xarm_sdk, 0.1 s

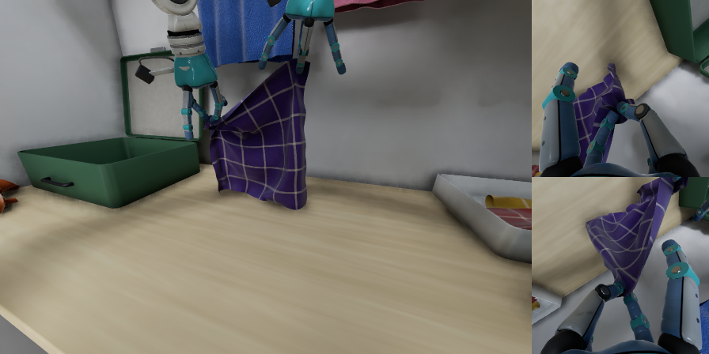R 606 -32 1113, 42 8 -90, 91 -2 42, 0, tips 0 1 123, 75 0 122, 0 8 127, -83 0 119. L 616 170 1015, 40 -3 -92, 23 97 7, 0, tips 0 2 122, 75 0 122, 0 -10 122, -83 0 119. Base. Head 4 20. Camera 170 6 1037, 94 7 -34, 7 -100 0
right.set_servo_cartesian([606.3, -31.5, 1112.9, 154.9, -4.7, 91.0])
right.set_gripper_position(0)
right.move_thumb(0.0, 1.3, 122.6)
right.move_index(74.9, 0.0, 121.8)
right.move_middle(0.0, 7.6, 126.5)
right.move_ring(-82.9, 0.0, 118.9)
left.set_servo_cartesian([616.1, 169.8, 1015.2, 175.8, 23.1, 164.8])
left.set_gripper_position(0)
left.move_thumb(0.0, 2.5, 122.4)
left.move_index(75.5, 0.0, 121.8)
left.move_middle(0.0, -9.8, 122.3)
left.move_ring(-82.9, 0.0, 118.9)
base.move(0.0, 0.0, 0.0)
head.move(4.0, 20.0)

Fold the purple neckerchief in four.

right.set_servo_cartesian([583.1, -35.8, 1104.4, 157.6, -3.9, 90.8])
right.set_gripper_position(4)
right.move_thumb(0.0, 28.8, 98.1)
right.move_index(75.0, 0.0, 121.7)
right.move_middle(0.0, -35.6, 84.1)
right.move_ring(-84.6, 0.0, 116.8)
left.set_servo_cartesian([601.9, 166.6, 1007.8, 176.1, 20.7, 164.3])
left.move_thumb(0.0, -23.2, 100.2)
left.move_index(75.4, 0.0, 121.9)
left.move_middle(0.0, 26.2, 90.5)
left.move_ring(-84.3, 0.0, 118.1)
head.move(4.0, 19.9)
